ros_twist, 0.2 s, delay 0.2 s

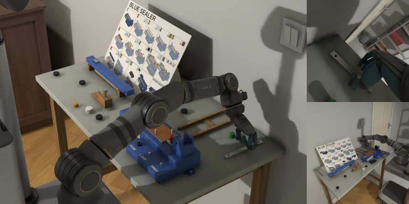R 625 -42 14, 0 0 -100, 0 -100 0, 13, tips 14 21 91, 15 57 91, 5 37 62. Base. Camera -329 -973 1018, 46 71 -54, 84 -54 0

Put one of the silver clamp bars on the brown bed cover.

twist: {linear: {x: -0.003, y: -0.001, z: -0.054}, angular: {x: 0.00, y: 0.00, z: 0.00}}
gripper: {position: 0.013}
thumb: {thumb_x: 0.000, thumb_y: 0.000, thumb_z: 0.000}
index: {index_x: 0.000, index_y: 0.000, index_z: 0.000}
middle: {middle_x: 0.000, middle_y: 0.000, middle_z: 0.000}
cmd_vel: {linear: {x: 0.000, y: 0.000}, angular: {z: 0.00}}
